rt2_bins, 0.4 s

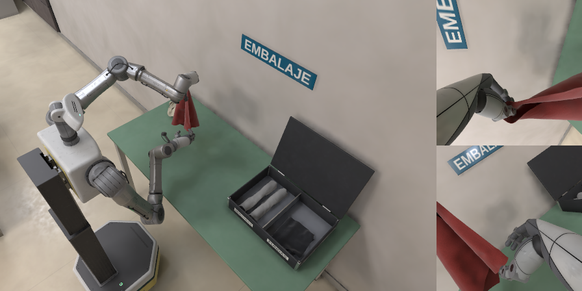R 644 -29 239, 60 73 -34, 77 -64 0, 44, tips 14 21 134, 25 81 135, 7 81 135, -11 81 131. L 758 72 493, 11 81 -58, -99 14 0, 0, tips 18 -47 135, 26 -57 137, 6 -53 135, -11 -52 132. Base. Camera -152 -1105 1603, 47 47 -75, 72 -69 2

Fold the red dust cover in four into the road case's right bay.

0 139 114 125 133 124 174 147 128 128 128 128 128 128 128 128 128 128 128 128 128 128 128 128 128 128 255 128 128 128 128 128 128 128 128 128 128 128 128 128 128 128
